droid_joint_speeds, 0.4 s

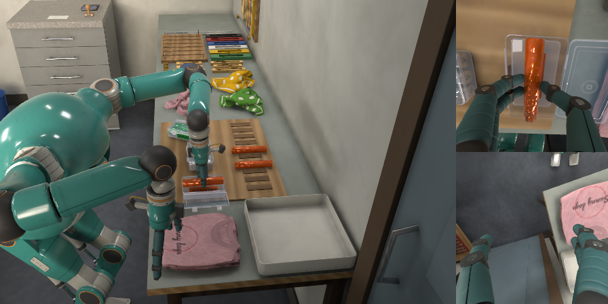R joints 152 98 -103 101 -69 99 122, 475 -380 221, 0 0 -100, 0 100 0, 126, tips 0 -75 146, 12 74 147, -12 74 147. L joints 116 60 -76 116 -89 87 8, 468 100 54, 6 1 -100, 27 -96 1, 22, tips 0 20 145, 12 -19 147, -12 -19 147. Torso joints 324. Base. Camera 695 -1035 933, -10 83 -55, 99 14 2

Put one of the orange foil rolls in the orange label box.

[-0.01, 0.00, -0.01, 0.01, 0.00, -0.02, 0.00, 0.00, 0.000, 0.000, 0.000, 0.000, 0.000, 0.000, 0.000, 0.000, 0.000, -0.06, -0.02, -0.06, -0.14, 0.09, -0.09, -0.15, 0.93, 0.000, 0.020, 0.006, 0.000, -0.018, 0.004, 0.000, -0.014, 0.003, 0.006, 0.000, 0.000, 0.000]
